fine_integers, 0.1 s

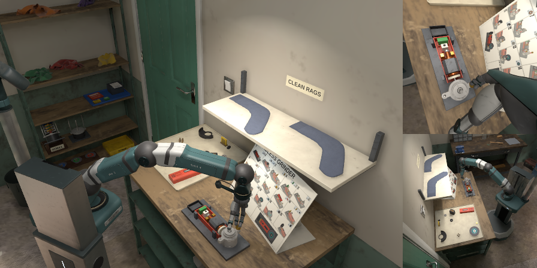R 176 -608 130, -60 1 -80, 80 0 -60, 96, tips 15 -12 123, 22 106 124, 4 106 125. Base. Camera -700 -923 1139, 75 38 -54, 44 -90 -2
17620,-60834,12957,-18513,-18422,6118,9600,1496,-1190,12295,2156,10627,12396,431,10648,12512,0,0,0

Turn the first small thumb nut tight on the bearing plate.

18180,-63047,12944,-13676,-23320,7775,9600,1494,-1184,12334,2159,10637,12441,427,10721,12510,2,0,3
